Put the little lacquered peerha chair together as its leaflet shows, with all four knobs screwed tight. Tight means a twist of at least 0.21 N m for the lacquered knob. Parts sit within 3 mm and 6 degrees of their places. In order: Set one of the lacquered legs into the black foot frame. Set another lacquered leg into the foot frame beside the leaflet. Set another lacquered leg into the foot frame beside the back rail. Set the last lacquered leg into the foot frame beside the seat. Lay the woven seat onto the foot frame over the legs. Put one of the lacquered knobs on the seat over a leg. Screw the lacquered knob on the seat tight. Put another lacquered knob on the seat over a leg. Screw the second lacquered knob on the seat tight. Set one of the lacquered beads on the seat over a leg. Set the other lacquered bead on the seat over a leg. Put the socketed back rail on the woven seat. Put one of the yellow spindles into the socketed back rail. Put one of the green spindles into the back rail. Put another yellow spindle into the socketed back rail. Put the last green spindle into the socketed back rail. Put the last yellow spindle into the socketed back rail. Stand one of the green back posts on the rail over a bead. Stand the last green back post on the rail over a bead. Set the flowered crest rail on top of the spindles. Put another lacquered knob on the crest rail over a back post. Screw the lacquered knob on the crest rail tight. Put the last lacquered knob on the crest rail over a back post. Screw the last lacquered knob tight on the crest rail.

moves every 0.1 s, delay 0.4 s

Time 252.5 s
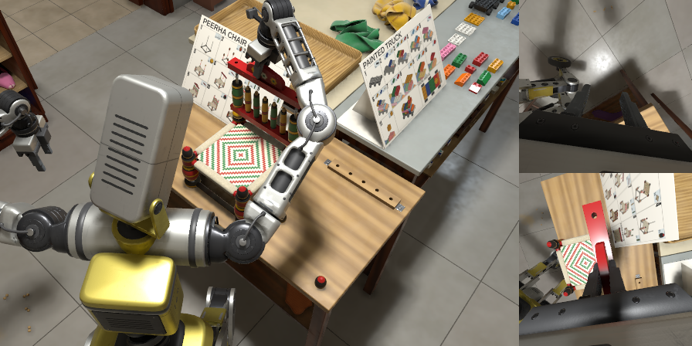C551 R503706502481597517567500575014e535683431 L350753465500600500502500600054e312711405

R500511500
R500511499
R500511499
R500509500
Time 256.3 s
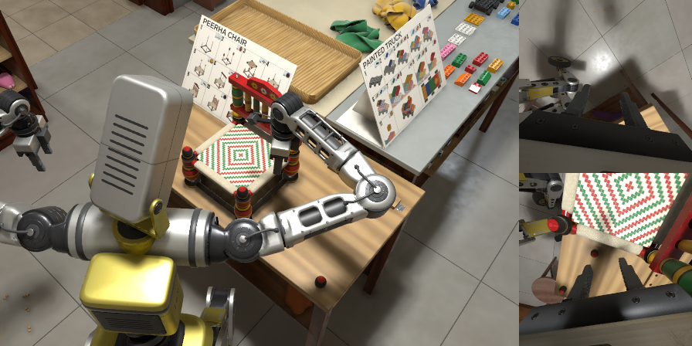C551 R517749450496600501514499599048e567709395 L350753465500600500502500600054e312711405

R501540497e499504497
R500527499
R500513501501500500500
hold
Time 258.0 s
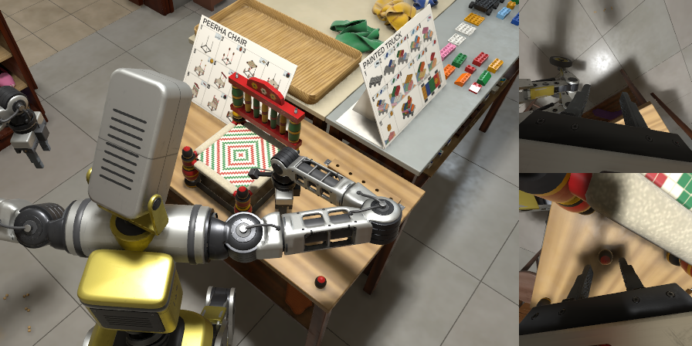C551 R520780441500600500503500600048e568712389 L350748465500600500502500600054e312706405

Re499483506 L500480500e500480500
Re499481507 L500479500e500478500
Re499481508 L500478500e500478500
Re498482508 L500477500e500478500
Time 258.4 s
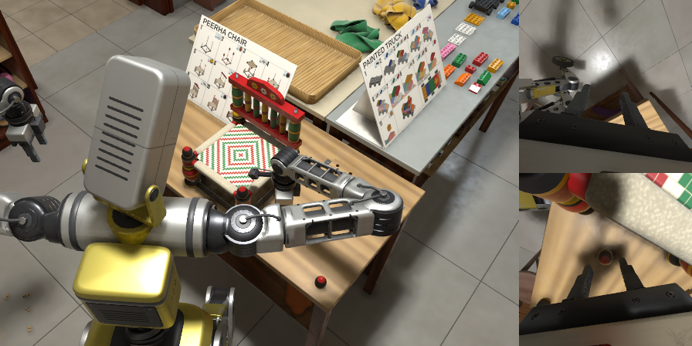C551 R520780441500600500503500600048e568706391 L350741465500600500502500600054e312699404

Re498483508 L500478500e500478501
Re498482509 L500478500e500477500
Re498482510 L500478500e500477500
Re497483509 L500478500e500478500
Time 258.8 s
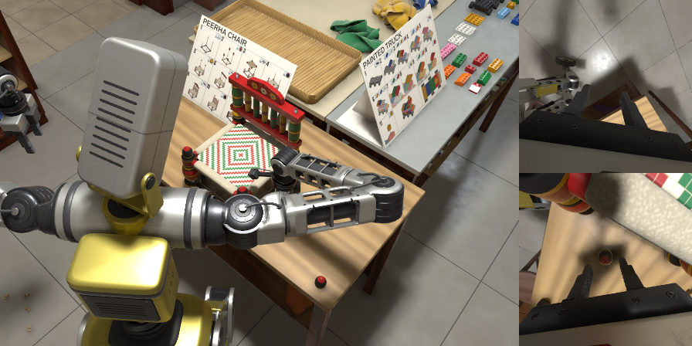C551 R520780441500600500503500600048e568698394 L350731465500600500502500600054e312689404

Re497484510 L500479500e500478500
Re497484510 L500480500e500478500
Re497486509 L500480500e500480500
Re497488508 L500482500e500482500
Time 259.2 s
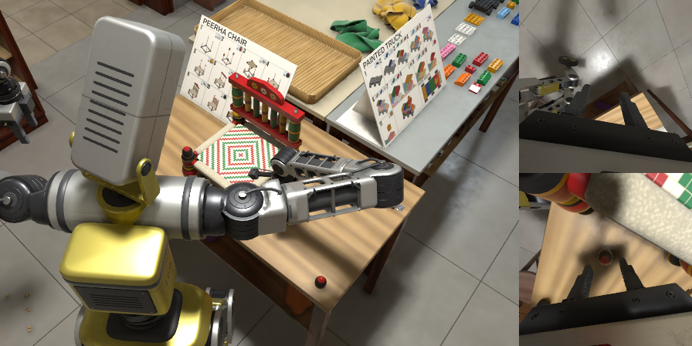C551 R520780441500600500503500600048e567690398 L350722465500600500502500600054e312680404

Re497489507 L500484500e500484500
R500499500e497490507 L500486500e500486500
Re498492506 L500487500e500487501
Re498493504 L500489500e500490500
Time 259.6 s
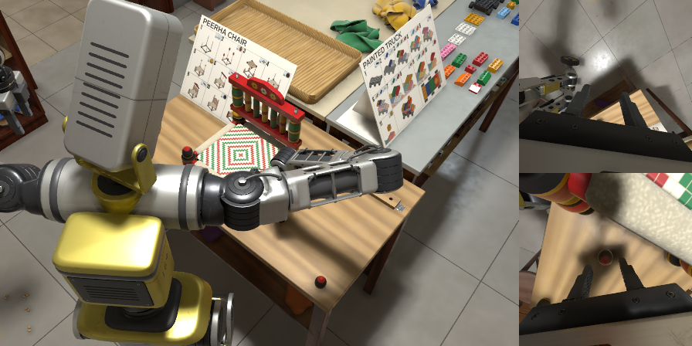C551 R520780441500600500503500600048e565684402 L350714465500600500502500600054e312671404

R500499500 L500491500e500492500
L500494500e500494500
Le500496500
hold
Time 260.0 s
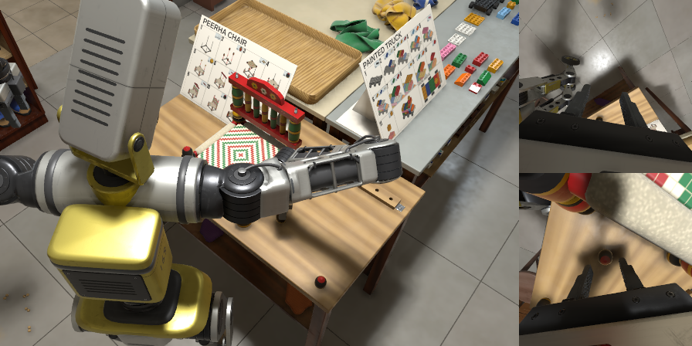C551 R520780441500600500503500600048e564681405 L350708465500600500502500600054e312666405

hold
hold
hold
R500508500 L500499500
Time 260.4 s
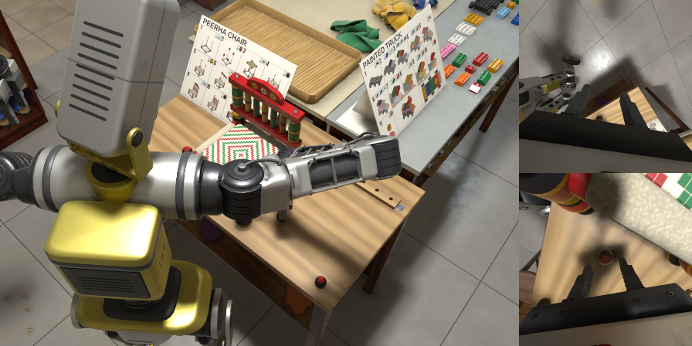C551 R520780441500600500503500600048e564680406 L350707465500600500502500600054e312664405

R499517500e497511504
R499523500e495515506
R500524500
R500519500
R500513500
